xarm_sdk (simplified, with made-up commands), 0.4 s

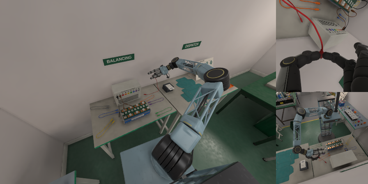R 793 -287 320, 25 73 -64, -42 68 60, 4, tips 0 -16 159, 30 103 172, 0 11 161, -30 103 172. Camera 17 176 953, 67 -23 -71, -33 -94 0
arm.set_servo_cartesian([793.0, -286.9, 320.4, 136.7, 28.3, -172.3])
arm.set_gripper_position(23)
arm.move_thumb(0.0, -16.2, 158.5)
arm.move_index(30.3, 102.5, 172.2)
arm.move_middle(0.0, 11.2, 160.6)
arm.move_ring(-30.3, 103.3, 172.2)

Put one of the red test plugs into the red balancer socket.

arm.set_servo_cartesian([686.5, -295.4, 379.1, 121.5, 18.6, -189.9])
arm.set_gripper_position(3)
arm.move_thumb(0.0, -0.2, 148.5)
arm.move_index(30.3, 101.5, 173.2)
arm.move_middle(0.0, -12.3, 144.0)
arm.move_ring(-30.3, 101.3, 173.2)
